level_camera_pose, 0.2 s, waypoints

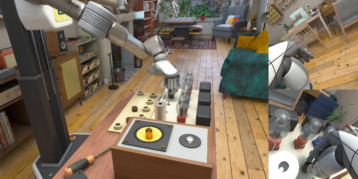R 155 398 869, 1 100 0, 49 -1 -87, 3, tips 17 41 134, 26 61 135, 7 60 134, -11 43 71. L 184 90 1270, 0 100 0, -100 0 9, 104, tips 9 10 133, 25 -112 135, 7 -113 135, -11 -113 131. Camera 488, -2 40 92, 100 5 0
R539600467501600500549499413003t500500500i500500500m500500500r500500500 L546523567500600500400500509104t500500500i500500500m500500500r500500500

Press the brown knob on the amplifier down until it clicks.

R538604467500600500549500413004t500499500i500499500m500501503 L547523567500600500400500509104
